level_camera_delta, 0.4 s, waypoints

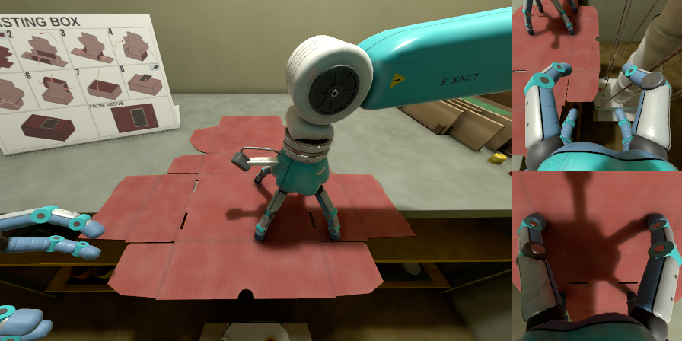R 65 264 189, -1 100 0, 70 0 71, 126, tips 0 -84 116, 84 0 116, 0 85 116, -85 0 116. L -207 210 56, 82 57 -1, 40 -58 -71, 93, tips 0 53 124, 53 0 123, 0 -53 123, -53 0 123. Base. Head 0 43. Camera 269, 0 68 73, 100 0 0

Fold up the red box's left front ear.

R502508495500500501500t500502502i499500500m500496503r506500503 L502516501500500500499t500499500i500500500m500500500r500500500 B500500500
